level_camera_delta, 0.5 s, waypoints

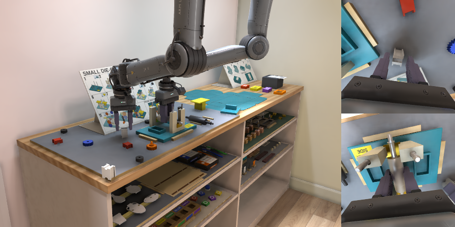R -13 397 1215, 0 100 0, -63 0 -77, 29. L -183 413 1156, 0 100 0, -97 0 -23, 40. Base. Camera 1307, 0 30 96, 100 0 0

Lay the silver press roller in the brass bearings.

R500503500500500500512 L500510501500499500460 B500500500
